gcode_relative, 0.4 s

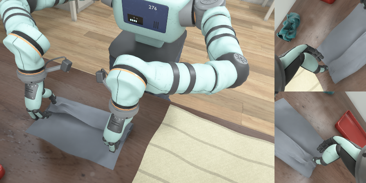R 620 -98 51, -46 1 -89, 89 0 -46, 25, tips 13 21 104, 18 58 105, 4 58 105. L 619 114 52, -46 -2 -89, -89 0 46, 24, tips 13 -21 105, 18 -57 106, 3 -58 105. Base. Camera 905 238 519, -69 -21 -70, -37 92 9

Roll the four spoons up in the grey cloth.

T1 G91 G1 X-16.8 Y7.5 Z13.4 A4.1 B-9.8 C-1.7 S24.9
T2 G91 G1 X-15.2 Y-9.1 Z13.4 A-3.9 B-10.3 C1.5 S24.4
